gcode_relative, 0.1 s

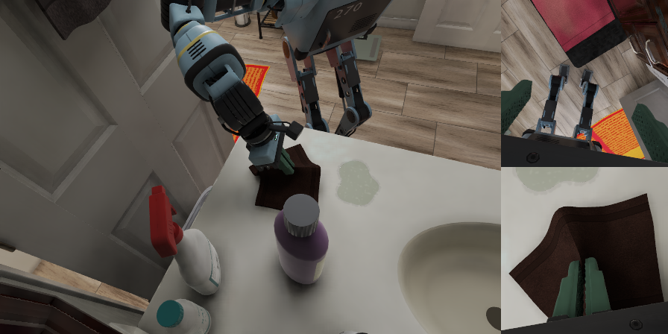R 533 -469 51, 24 34 -91, 83 -56 1, 5. L 401 -1 265, 0 0 -100, 0 -100 0, 110. Camera 870 -619 620, -55 10 -83, 37 92 -13

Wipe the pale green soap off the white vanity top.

T1 G91 G1 X0.1 Y0.1 Z0.0 A0.0 B0.0 C0.0 S6.0
T2 G91 G1 X0.0 Y0.1 Z0.0
